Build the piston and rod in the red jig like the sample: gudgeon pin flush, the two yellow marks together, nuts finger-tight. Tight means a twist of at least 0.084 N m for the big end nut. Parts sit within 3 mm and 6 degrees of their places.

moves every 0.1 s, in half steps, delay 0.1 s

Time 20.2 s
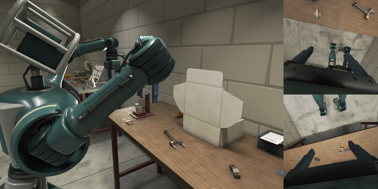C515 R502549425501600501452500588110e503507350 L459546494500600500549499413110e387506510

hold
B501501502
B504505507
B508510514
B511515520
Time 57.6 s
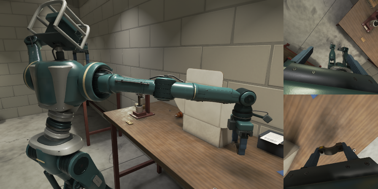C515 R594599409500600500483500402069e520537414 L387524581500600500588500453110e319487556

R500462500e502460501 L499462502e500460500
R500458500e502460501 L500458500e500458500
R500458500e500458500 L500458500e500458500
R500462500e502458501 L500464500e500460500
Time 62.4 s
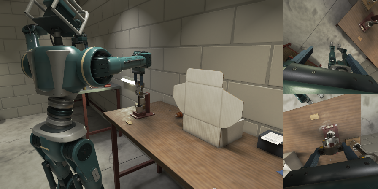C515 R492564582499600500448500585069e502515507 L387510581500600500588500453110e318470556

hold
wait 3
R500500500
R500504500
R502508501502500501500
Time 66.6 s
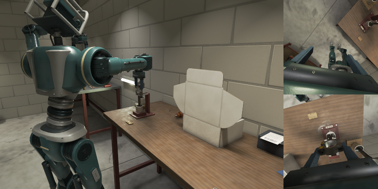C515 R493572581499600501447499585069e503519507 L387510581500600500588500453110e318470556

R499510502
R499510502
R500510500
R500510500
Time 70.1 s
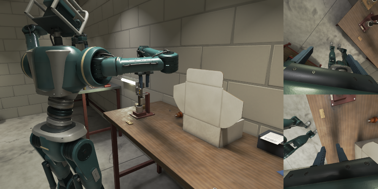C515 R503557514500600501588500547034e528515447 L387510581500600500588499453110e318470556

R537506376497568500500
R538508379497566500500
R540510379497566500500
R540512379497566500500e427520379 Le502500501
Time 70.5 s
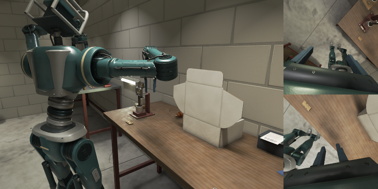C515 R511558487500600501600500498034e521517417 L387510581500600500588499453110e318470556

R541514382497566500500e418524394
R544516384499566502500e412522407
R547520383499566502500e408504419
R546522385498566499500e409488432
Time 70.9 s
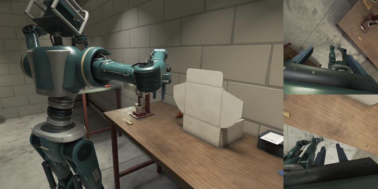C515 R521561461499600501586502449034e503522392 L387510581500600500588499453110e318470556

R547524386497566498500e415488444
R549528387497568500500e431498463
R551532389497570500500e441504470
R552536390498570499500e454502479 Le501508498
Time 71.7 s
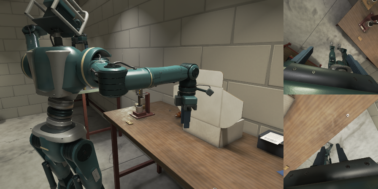C515 R543577412499600501496501400034e477522376 L387509581500600500588499453110e318471556

R556570412496584499500e520524510
R556580422496584499500e531524515
R554590433498578499500e539530521
R550600445498566499500e545538527
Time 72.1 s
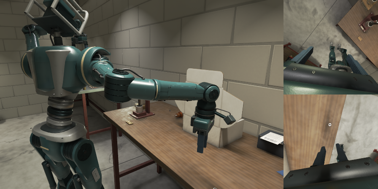C515 R554593393499600500437500422034e481526378 L387510581500600500588499453110e318470556

R542606462497550498500e548546532
R532606479498532496500e543552533
R522594494500516497500e531550532
R512570501500506497500e520540524
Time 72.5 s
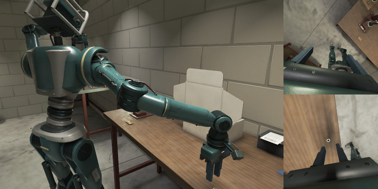C515 R562616385499600500415499447034e490536385 L387510581500600500588499453110e318470556

R506542502
R502518501
R502504501500500500500
hold
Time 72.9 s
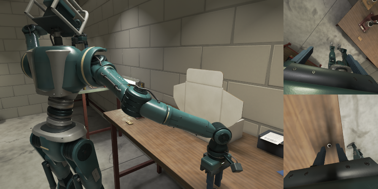C515 R562624385500600500414500449034e493542388 L387510581500600500588499453110e318470556

hold
hold
R504500498500488500500
R508504496500476500500
R505508496500478500500
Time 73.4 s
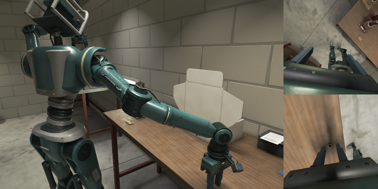C515 R563624385500600500416500446034e493542389 L387510581500600500588499453110e318470556

R502512497500486500500
R501516498
R500520500500498500500
hold
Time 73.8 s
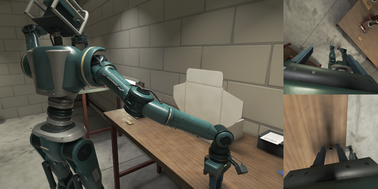C515 R564627384500600500423500436034e495543390 L387510581500600500588499453110e318470556

R500504500
hold
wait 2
R500498500
R500494500500500500474
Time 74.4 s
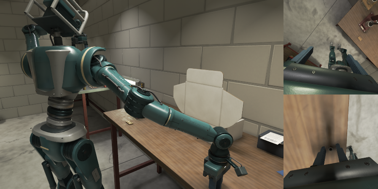C515 R564628384500600500423500436034e495544391 L387510581500600500588499453110e318470556

hold
hold
hold
hold
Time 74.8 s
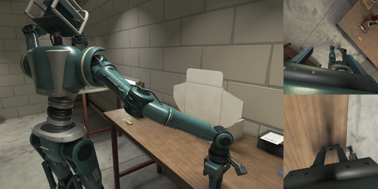C515 R564627384500600500423500436034e495543390 L387510581500600500588499453110e318470556

hold
hold
hold
hold
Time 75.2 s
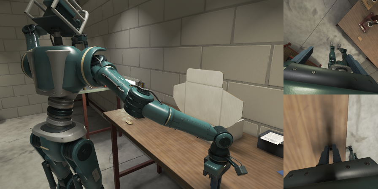C515 R564627384500600500423500436013e495543390 L387510581500600500588499453110e318470556

hold
R500496500500500500495
R500476503500498500500
R496454512500490500500
R485444538499462502500e477470474
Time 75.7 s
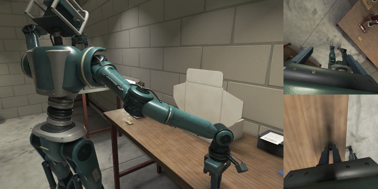C515 R564624385500600500424500435012e494542390 L387510581500600500588500453110e318470556

R474444567500432503500e473468473
R468448585502414501500e473470476
R465452593502406501500e478476482
R462454601502404501500e493476490
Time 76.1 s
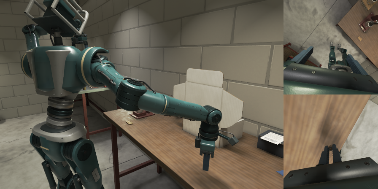C515 R558612400500600499468500405012e489535384 L387510581500600500588500453110e318470556

R460456607502406501500e501478496
R460456614503412502500e509482501
R459456611503418502500e519484508
R459458611502422501500e527486514
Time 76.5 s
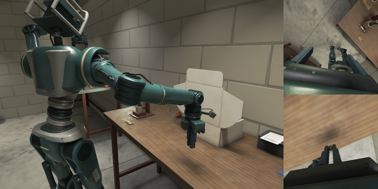C515 R549602423500600500536500407012e488530382 L387510581500600500588500453110e318470556

R460460614502424501500e536490521
R459462611500426503500e545488527
R460460614502428501500e554488539
R459462611502432501500e558488546
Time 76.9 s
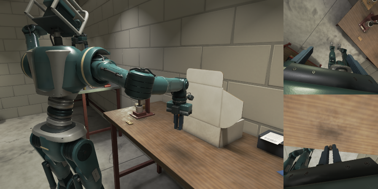C515 R540592448500600500582500442012e496527387 L387510581500600500588500453110e318470556

R459462611502432501500e562484554
R459464611502434501500e565482567
R461464612502434501500e565482577
R461464612500434500500
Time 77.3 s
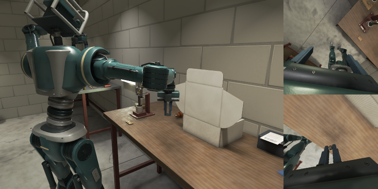C515 R531584473500600500600500491012e509523399 L387510581500600500588500453110e318470556

R458464613500434500500
R458466613502434501500
R461468612502434501500
R460468614502432501500e532464619
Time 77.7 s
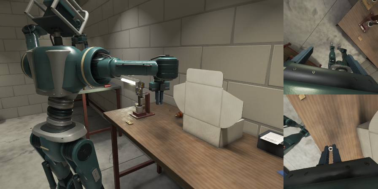C515 R522576498500600500591500541012e523518420 L387510581500600500588500453110e318470556

R459468616502432501500
R460468614502432501500
R460470614502430501500
R459470616502426501500
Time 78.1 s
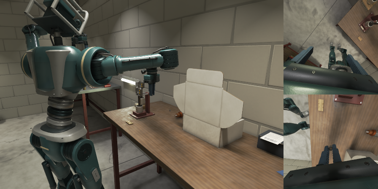C515 R513569524500600499558501582012e528511447 L387510581500600500588500453110e318470556

R460472614503424500500
R459472616503422500500
R460474614502418501500e459484611
R460476614502412501500
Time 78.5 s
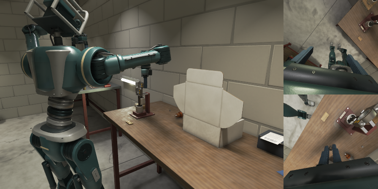C515 R504563549500600500502500600012e524507473 L387510581500600500588500453110e318470556

R461478612503406500500
R460482607503402500500
R465486600503402500500
R468496595503406500500
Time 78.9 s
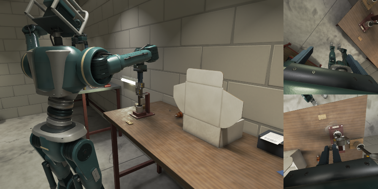C515 R495558573499600500436500577012e511506497 L387510581500600500588500453110e318470556

R472510583501414498500
R483528552501444498500
R495538521501478498500
R504528505
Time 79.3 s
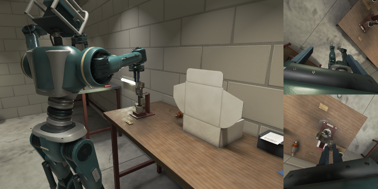C515 R489562588500600500406500535012e495509513 L387510581500600500588499453110e318470556

hold
R503500500500500500500
hold
hold
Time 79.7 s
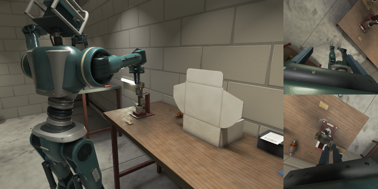C515 R489564588500600500406500535012e494511513 L387510581500600500588499453110e318470556

hold
R500500500
R500502500
R498506499
R498508496
R499510494
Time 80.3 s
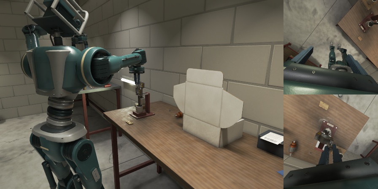C515 R489565588500600500406500535012e495511513 L387510581500600500588499453110e318470556

R501512496
R500510497
R498508499
R500506500
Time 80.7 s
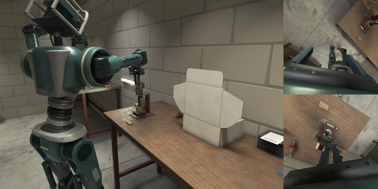C515 R489567587500600500406500535012e496512512 L387510581500600500588500453110e318470556

R502506501
R500506503
R499506502
R500506500
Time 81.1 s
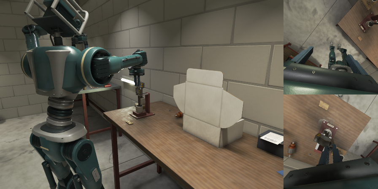C515 R489568587500600500406500535012e496513512 L387510581500600500588500453110e318470556

R500508500
R500510500
R500508500
R500506500
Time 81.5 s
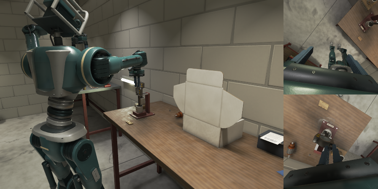C515 R489570587500600500406500535012e496514513 L387510581500600500588500453110e318470556

hold
hold
R500500500
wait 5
R500502500500522500500
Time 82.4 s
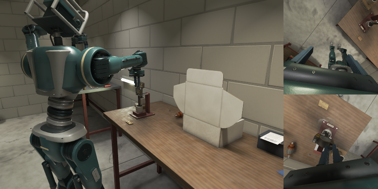C515 R489570587500600500406500535012e496514512 L387510581500600500588499453110e318470556

R500502500500550500500
R500502500500578500500
R500502500501600498500
R500502500501608498500
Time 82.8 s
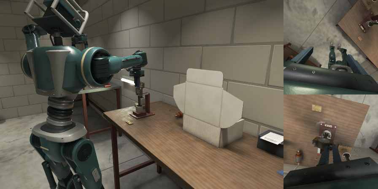C515 R489570587500600500424500565012e496514512 L387510581500600500588500453110e318470556

R500502500500610500500
R500502500498612499500
R500502500498612499500
R500502500501610498500
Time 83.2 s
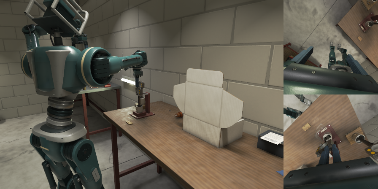C515 R489570587500600500497500600012e496514512 L387510581500600500588500453110e318470556

R500502500501610498500
R500502500500612500500
R500502500500612500500
R500502500498612499500
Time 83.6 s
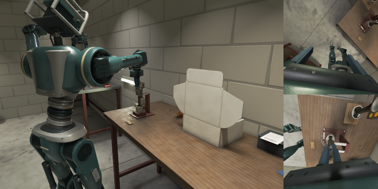C515 R489570587500600500572500569012e496513512 L387510581500600500588500453110e318470556

R500502500498606499500
R500502500501580498500
R500502500501552498500
R500502500500538500500
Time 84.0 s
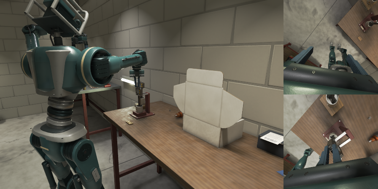C515 R489570587500600500600500502012e496513512 L387510581500600500588499453110e318470556

R500502500500536500500e498492503
R500502500500536500500
R500502500498542499500
R500502500498568499500
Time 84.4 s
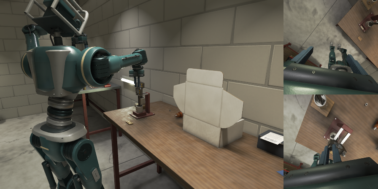C515 R489570587500600500596500474012e496512512 L387510581500600500588500453110e318470556

R501502498500594500500
R501502498501608498500
R500502500498610499500
R500502500498612499500
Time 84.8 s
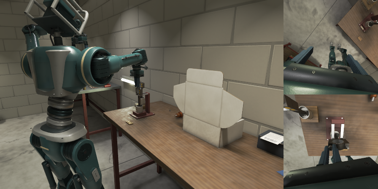C515 R489570587500600500561500421012e496511512 L387510581500600500588500453110e318470556

R500502500498612499500
R500502500500610500500
R500502500501610498500
R500502500498612499500
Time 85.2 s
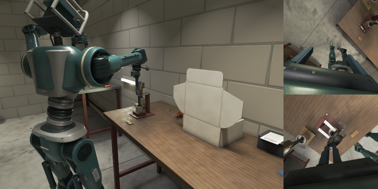C515 R489570587500600500482500402012e495510513 L387510581500600500588499453110e318470556

R500502500498608499500
R500502500500588500500
R500502500500562500500
R500502500500532500500
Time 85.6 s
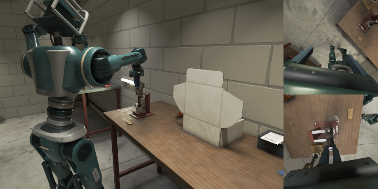C515 R489570587500600500418500442012e495510513 L387510581500600500588499453110e318470556

R500502500500512500500
hold
hold
R500500500500474500510
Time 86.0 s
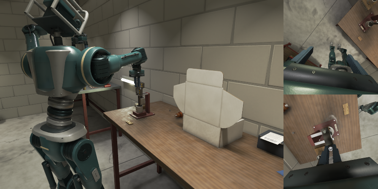C515 R489570587500600500410500455012e495509513 L387510581500600500588500453110e318470556

R500500500500446500509
R500500500500418500500
R500498500500396500500
R500498500500386500500
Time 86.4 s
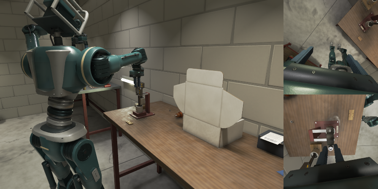C515 R489571587500600500433500426021e495510513 L387510581500600500588500453110e318470556

R500500500500386500500
R500500500499386502500
R500500500499386502500
R500500500502384501500
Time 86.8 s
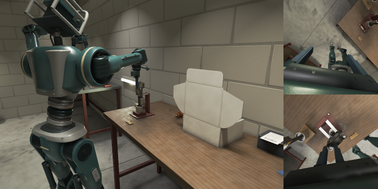C515 R489570587500600500512500401021e495511513 L387510581500600500588500453110e318470556

R500500500502384501500
R500500500500386500500
R500500500500384500500e499496502
R500500500499384502500
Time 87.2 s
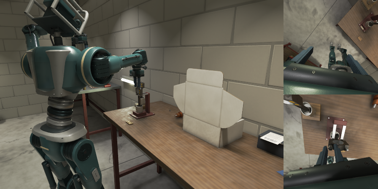C515 R489570587500600500584500446021e496512512 L387510581500600500588500453110e318470556

R500500500499386502500
R500500500500386500500
R500500500502386501500
R500500500500384503500
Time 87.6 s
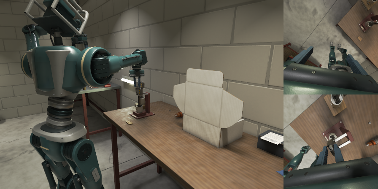C515 R489570587500600500596500530021e496512513 L387510581500600500588500453110e318470556

R500500500500384500500
R499500502500386500500
R500500500500384500500
R500500500500384500500
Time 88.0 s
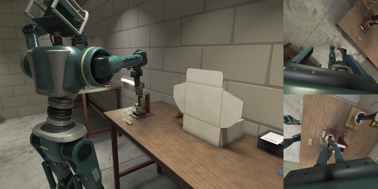C515 R489570587500600500539500592021e496513512 L387510581500600500588500453110e318470556

R500500500499386502500
R500500500499386502500
R500500500500388500500
R500500500500410500500
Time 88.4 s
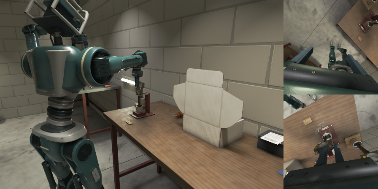C515 R489570587500600500454500589021e496514512 L387510581500600500588499453110e318470556

R500500500500438500487
R500500500500490500500
R500500500500538500500
R500500500500578500500
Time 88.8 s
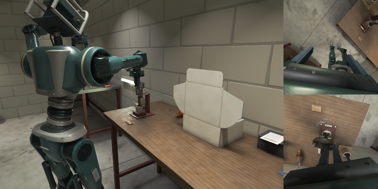C515 R489570587500600500421500561013e496514512 L387510581500600500588499453110e318470556

R500500500500604500500
R500500500500614500500
R500500500500614500490
R500500500500614500500e500488497
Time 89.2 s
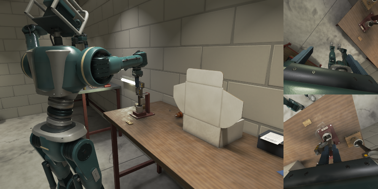C515 R489570587500600500480500598012e496514512 L387510581500600500588500453110e318470556

R500500500501614498500
R500500500500616497500
R500500500500616500500
R500500500500614500500
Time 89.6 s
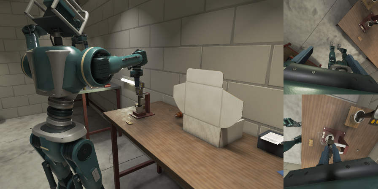C515 R489570587500600500562500578012e496512512 L387510581500600500588499453110e318470556

R500500500500616500500
R500500500498616499500
R500500500498616499500
R500500500501614498500
